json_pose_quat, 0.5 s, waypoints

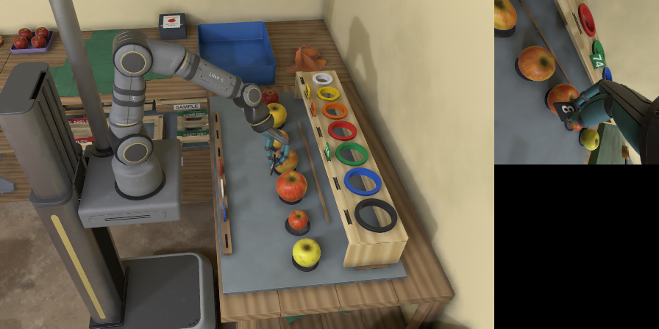R 451 -23 138, -17 -33 -93, 98 -7 -16, 0, tips 13 31 104, 17 45 105, 4 44 106. Base. Camera 279 -925 1028, 7 71 -70, 99 -10 0
{"arm": {"position": [0.451, -0.023, 0.138], "rotation": [0.060, 0.710, 0.678, -0.180], "gripper": 0.000, "thumb": [0.013, 0.031, 0.104], "index": [0.017, 0.045, 0.105], "middle": [0.004, 0.044, 0.106]}, "base": [0.000, 0.000, 0.000]}

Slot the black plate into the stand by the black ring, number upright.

{"arm": {"position": [0.579, -0.190, 0.188], "rotation": [0.132, 0.704, 0.689, -0.111], "thumb": [0.014, 0.041, 0.101], "index": [0.017, 0.039, 0.103], "middle": [0.004, 0.039, 0.103]}}
